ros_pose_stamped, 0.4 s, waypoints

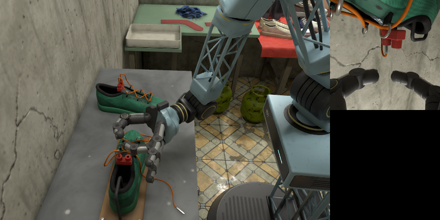R 640 244 186, 75 66 0, -66 75 1, 20, tips 0 -23 158, 30 124 157, 0 21 160, -30 124 157. Camera 481 700 701, 7 -75 -65, -99 -10 1
pose: {position: {x: 0.6402, y: 0.2439, z: 0.1863}, orientation: {x: -0.245, y: 0.663, z: 0.255, w: 0.660}}
gripper: {position: 0.0205}
thumb: {thumb_x: 0.0000, thumb_y: -0.0229, thumb_z: 0.1575}
index: {index_x: 0.0303, index_y: 0.1242, index_z: 0.1575}
middle: {middle_x: 0.0000, middle_y: 0.0209, middle_z: 0.1601}
ring: {ring_x: -0.0303, ring_y: 0.1245, ring_z: 0.1569}

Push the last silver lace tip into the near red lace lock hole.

pose: {position: {x: 0.6377, y: 0.2553, z: 0.1987}, orientation: {x: -0.198, y: 0.736, z: 0.236, w: 0.603}}
gripper: {position: 0.0264}
thumb: {thumb_x: 0.0000, thumb_y: -0.0259, thumb_z: 0.1575}
index: {index_x: 0.0303, index_y: 0.1246, index_z: 0.1573}
middle: {middle_x: 0.0000, middle_y: 0.0239, middle_z: 0.1601}
ring: {ring_x: -0.0303, ring_y: 0.1239, ring_z: 0.1574}
